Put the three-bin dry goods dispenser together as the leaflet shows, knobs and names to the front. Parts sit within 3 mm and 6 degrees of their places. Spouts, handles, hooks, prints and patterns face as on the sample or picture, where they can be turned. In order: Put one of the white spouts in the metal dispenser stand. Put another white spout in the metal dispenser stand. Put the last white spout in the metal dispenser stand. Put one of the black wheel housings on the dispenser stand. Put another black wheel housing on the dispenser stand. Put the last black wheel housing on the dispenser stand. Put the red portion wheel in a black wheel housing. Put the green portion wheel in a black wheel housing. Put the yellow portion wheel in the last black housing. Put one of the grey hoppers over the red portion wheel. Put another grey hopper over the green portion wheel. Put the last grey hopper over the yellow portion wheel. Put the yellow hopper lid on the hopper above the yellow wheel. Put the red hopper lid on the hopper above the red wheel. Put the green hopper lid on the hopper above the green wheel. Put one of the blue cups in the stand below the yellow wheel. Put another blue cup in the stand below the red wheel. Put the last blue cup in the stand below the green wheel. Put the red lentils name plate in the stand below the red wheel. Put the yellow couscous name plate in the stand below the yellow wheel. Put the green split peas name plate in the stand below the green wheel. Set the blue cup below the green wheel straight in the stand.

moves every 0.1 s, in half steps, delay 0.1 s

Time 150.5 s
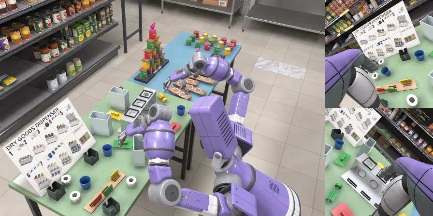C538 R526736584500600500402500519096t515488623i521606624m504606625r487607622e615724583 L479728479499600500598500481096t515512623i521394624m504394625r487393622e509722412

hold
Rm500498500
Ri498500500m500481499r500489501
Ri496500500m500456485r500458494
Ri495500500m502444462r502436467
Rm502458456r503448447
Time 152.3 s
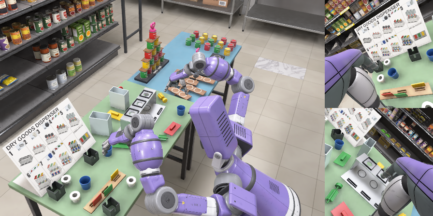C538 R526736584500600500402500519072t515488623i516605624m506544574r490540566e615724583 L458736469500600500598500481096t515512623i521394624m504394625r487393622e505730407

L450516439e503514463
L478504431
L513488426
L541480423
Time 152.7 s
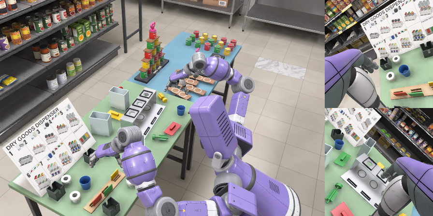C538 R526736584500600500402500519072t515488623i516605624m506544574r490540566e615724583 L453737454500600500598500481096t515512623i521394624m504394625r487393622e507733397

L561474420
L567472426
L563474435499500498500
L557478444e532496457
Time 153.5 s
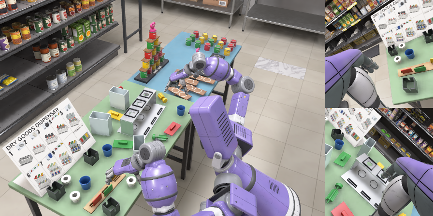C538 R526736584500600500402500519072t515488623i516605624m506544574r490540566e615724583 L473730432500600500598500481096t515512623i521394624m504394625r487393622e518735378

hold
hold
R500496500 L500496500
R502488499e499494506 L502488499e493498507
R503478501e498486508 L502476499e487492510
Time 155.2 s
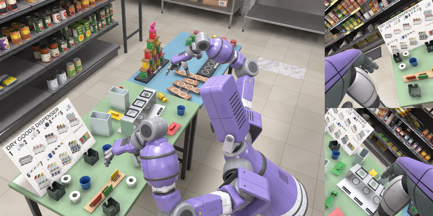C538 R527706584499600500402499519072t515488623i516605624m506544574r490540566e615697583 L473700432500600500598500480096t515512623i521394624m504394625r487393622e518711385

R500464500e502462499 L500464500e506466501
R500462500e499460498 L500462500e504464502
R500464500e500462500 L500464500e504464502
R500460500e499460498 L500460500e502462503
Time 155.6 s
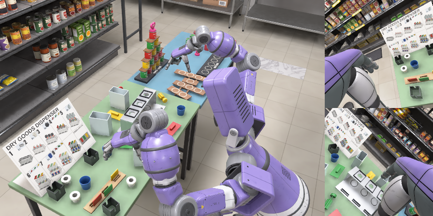C538 R527699584499600500402499519072t515488623i516605624m506544574r490540566e615688583 L474693432500600500598500481096t515512623i521394624m504394625r487393622e519703385

R498458501e499458498 L498458501e503460505
R500460500e499458498 L498460501e502462503
R499462498e500460500 L500462500e504462502
R499460498e499460498 L499460498e504462502
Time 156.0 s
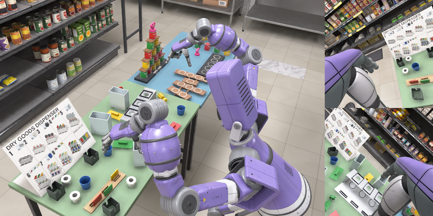C538 R527689584499600500402499519072t515488623i516605624m506544574r490540566e615679583 L473683432500600500598500481096t515512623i521394624m504394625r487393622e519694386

R498462501e499460498 L499462498e502464503
R498466501e500462500 L498466501e503466501
R498472501e502466503 L498474501e503468498
R498484501499500498500e500480504 L498486501e501480497
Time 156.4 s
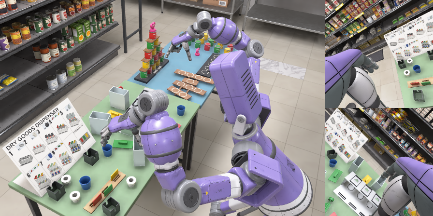C538 R526682584500600500402500519072t515488623i516605624m506544574r490540566e615671583 L473676432500600500598500481096t515512623i521394624m504394625r487393622e520686386

hold
hold
R500500500
L500496500500500500500
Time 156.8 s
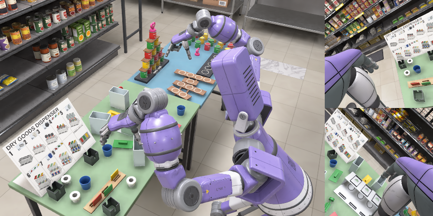C538 R526682584500600500402500519072t515488623i516605624m506544574r490540566e615670583 L473676432500600500598500481096t515512623i521394624m504394625r487393622e520686386

L500498500
hold
R501500502
R504506510498502501500
R507516519494506501500
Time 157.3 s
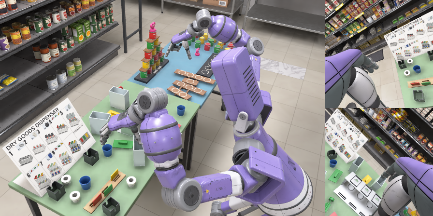C538 R526682585500600500402500519072t515488623i516605624m506544574r490540566e615671584 L473676432500600500598500481096t515512623i521394624m504394625r487393622e520685386

R509526530492510503500e513526513
R510538536489512502500e517534516
R511550540487512501500e514546519
R506562541485512502500e511556521
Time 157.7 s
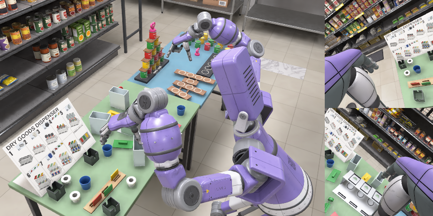C538 R528689591498600493404500527072t515488623i516605624m506544574r490540566e618679588 L473676432500600500598500481096t515512623i521394624m504394625r487393622e520685386

R499574536483512503500e508566524
R492584526480510503500e500572523
R481596514478506499500
R465602496480502498500e478582521
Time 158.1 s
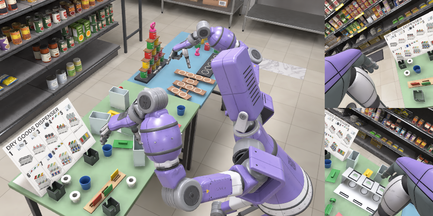C538 R527706598495598479406503534072t515488623i516605624m506544574r490540566e618695593 L473676432500600500598500481096t515512623i521394624m504394625r487393622e520686386

R451602474480498498500e465582519
R439598451483494499500e450582514
R426590430487490498500e435578509
R416580406490484499500e424564502
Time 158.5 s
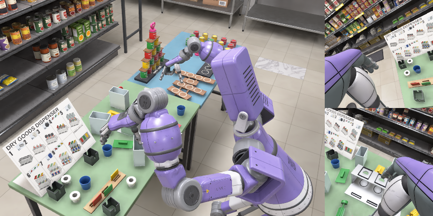C538 R514731587498593463405510529072t515488623i516605624m506544574r490540566e607713596 L473676432500600500598500481096t515512623i521394624m504394625r487393622e520685386

R412562385494478499500e408546496
R417550373500476500500e404534489
R420536359504472502500e400522482
R429524356508472505500e397508474
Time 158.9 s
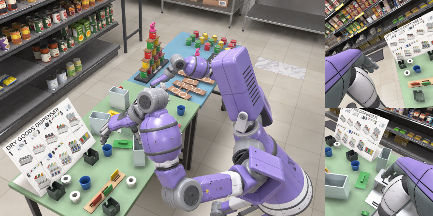C538 R497742563505592462402511514072t515488623i516605624m506544574r490540566e585721593 L473676432500600499598500481096t515512623i521394624m504394625r487393622e520685386

R439514356513472506500e401494469
R451508361517472508500e409480467
R465504371520472509500e416472463
R476502385520476509500e427466463
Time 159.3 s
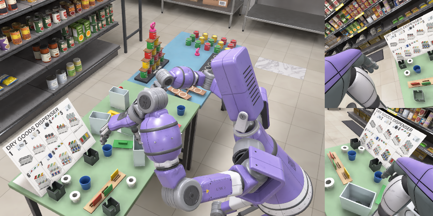C538 R485745529508597476401505490072t515488623i516605624m506544574r490540566e564717585 L473676432500600499598500481096t515512623i521394624m504394625r487393622e520685386

R485500399520478509500e437462463
R490500415520480509500e447462464
R494502429518482510500e459464469
R497502446516486507500e470466474
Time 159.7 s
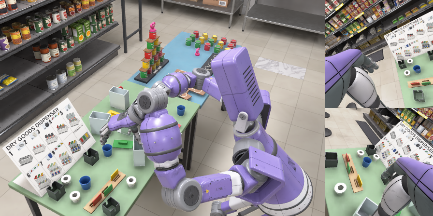C538 R482745510503600492403501475072t515488623i516605624m506544574r490540566e552709577 L473676432500600500598500481096t515512623i521394624m504394625r487393622e520685386

R499502461513490506500e474476476
R499502472509492504500e483482484
R500500486504496502500e492486491
R500498496501498502500e499496498
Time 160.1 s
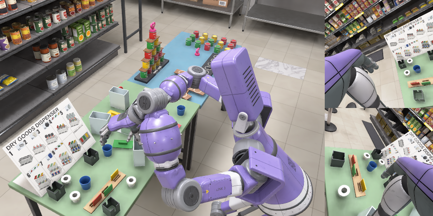C538 R482745504500600500405500470072t515488623i516605624m506544574r490540566e548704573 L473676432500600500598500481096t515512623i521394624m504394625r487393622e520685386

hold
R500500500500500500500
hold
R500500500t500502501i500498501
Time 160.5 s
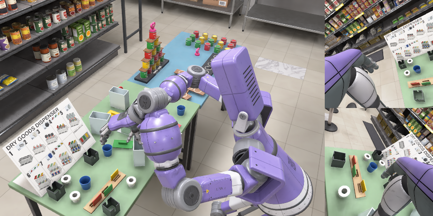C538 R482745504500600500405500469072t515488623i516605624m506544574r490540566e548705573 L473676432500600500598500481096t515512623i521394624m504394625r487393622e520685386

R497508495t500507501i499493501
R493520488500498500500t500512501i499489501
R485538476500496500500t500514501i500488501
R478556464500496500500i500494500
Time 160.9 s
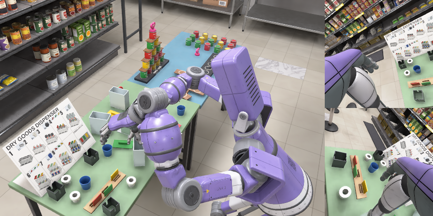C538 R480750501500600500405500468056t515498625i515594625m506544574r490540566e546707571 L473676432500600500598500481096t515512623i521394624m504394625r487393622e520685386

R471578450500494500500i500496500
R465594439500492500500t500496499i500497500e459544450
R465602439500490500500t500505500i501487500m500500498r500500498e461546444
R469602446499492503500t500501500i500497501m501500500r500500499e470552448
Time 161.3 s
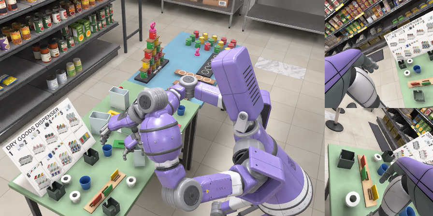C538 R473769489501600500407501462049t515502625i515588625m506544574r490540566e538716561 L473676432500600500598500481096t515512623i521394624m504394625r487393622e520685386

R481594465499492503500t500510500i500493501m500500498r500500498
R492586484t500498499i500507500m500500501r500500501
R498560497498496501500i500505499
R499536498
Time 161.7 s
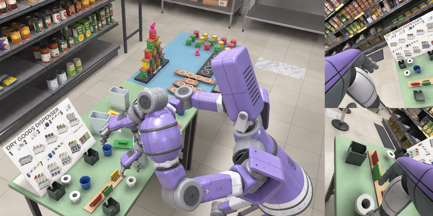C538 R471788484500600500409500458047t515505624i515589626m506544574r490540566e536726555 L473676432500600500598500481096t515512623i521394624m504394625r487393622e520685386

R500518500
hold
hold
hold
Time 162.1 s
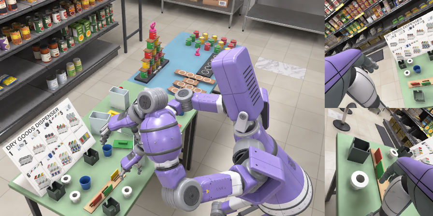C538 R471789484500600499409500458048t515504624i515590625m506544574r490540566e536728555 L473676432500600500598500481096t515512623i521394624m504394625r487393622e520685386

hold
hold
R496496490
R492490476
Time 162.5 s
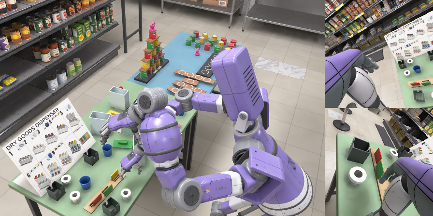C538 R470789483500600499409500458048t515503624i515590625m506544574r490540566e536728554 L473676432500600500598500481096t515512623i521394624m504394625r487393622e520685386

R488484458
R485480446e474486455
R487488452
R493504469
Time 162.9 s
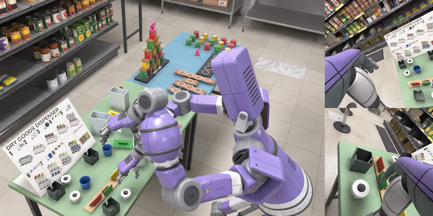C538 R467786472500600500409500458048t515503624i515590625m506544574r490540566e531726546 L473676432500600500598500481096t515512623i521394624m504394625r487393622e520685386

R498518485501500502500
R500522496
R500514500500500500500
hold
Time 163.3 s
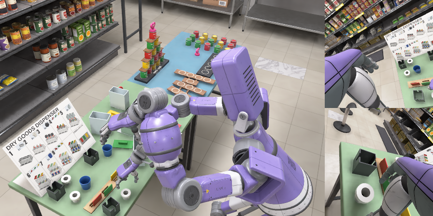C538 R467789471500600500409500458048t515503624i515590625m506544574r490540566e531728543 L473676432500600500598500481096t515512623i521394624m504394625r487393622e520685386

hold
hold
R496492490
R493484481
R491482475
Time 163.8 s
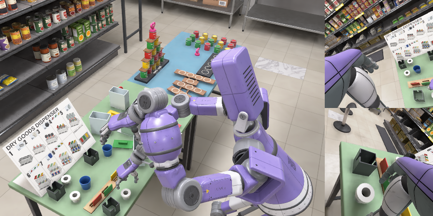C538 R467788469500600500409500458048t515503624i515590625m506544574r490540566e530727542 L473676432500600500598500481096t515512623i521394624m504394625r487393622e520685386

R492492476
R496508486
R499520494
R500516500
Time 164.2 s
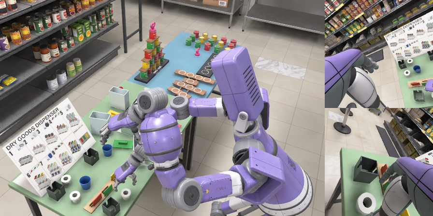C538 R466789466500600500409500458048t515503624i515590625m506544574r490540566e529728538 L473676432500600500598500481096t515512623i521394624m504394625r487393622e520685386

hold
hold
hold
R500510500t500506500i500494500
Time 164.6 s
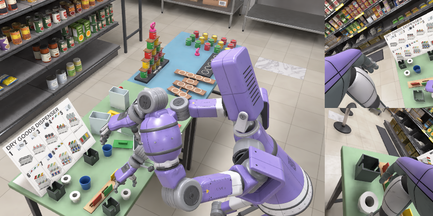C538 R466789466500600500409500458048t515503624i515590625m506544574r490540566e530729538 L473676432500600500598500481096t515512623i521394624m504394625r487393622e520685386

R501522502
R500532500t500506500i500494500
R500534500t500505500i500494500e500512493
R500532500t500504500i500495500
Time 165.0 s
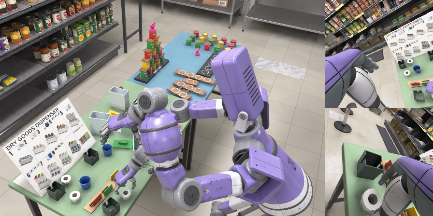C538 R466796466500600500409500458037t515511624i515581625m506544574r490540566e530732537 L473676432500600500598500481096t515512623i521394624m504394625r487393622e520685386

R500522500t500504500i500495500
R500512500t500504500i500495500
Rt500504500i500495500
Rt500504500i500495500
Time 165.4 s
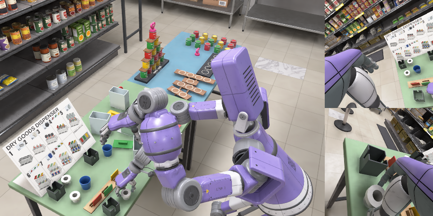C538 R466799466500600500409500458030t515515624i515576625m506544574r490540566e530733536 L473676432500600500598500481096t515512623i521394624m504394625r487393622e520685386

Rt500504500i500495500
Rt500504500i500496500
Rt500499500i499500500
Rt500504499i500495499r500500499
Rt501510499i501490498m500500497r500500497
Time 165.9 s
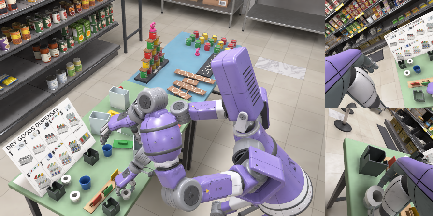C538 R466799466500600500409500458027t515517624i515573625m506544574r490540566e530733536 L473676432500600500598500481096t515512623i521394624m504394625r487393622e520685386

Rt501515498i502486497
R500498500m500500497r500500497
R500490500t501515497i502485497m500500497r500500497
R500480500m500500497
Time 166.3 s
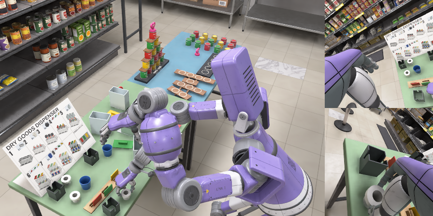C538 R466797466500600500409500458024t515519624i516572625m506544570r490540562e530733537 L473676432500600500598500481096t515512623i521394624m504394625r487393622e520685386

R502472503m500500497r500500497
R506464510501498497500i501485497m500500497r500501497
R516454523502496496500
R526444538502494496500m500500497r500501497
